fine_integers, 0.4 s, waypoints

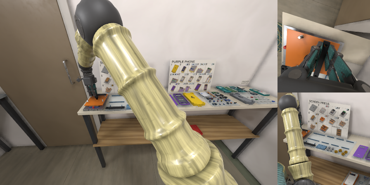R 881 -120 66, 0 0 -100, 85 -52 0, 18. Base. Head -35 28. Camera 125 -52 432, 72 -50 -48, -57 -82 0
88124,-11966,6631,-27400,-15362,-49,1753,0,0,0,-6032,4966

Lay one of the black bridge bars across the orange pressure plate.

88112,-11912,5726,-27408,-15368,-55,976,-4,1,0,-6023,4963
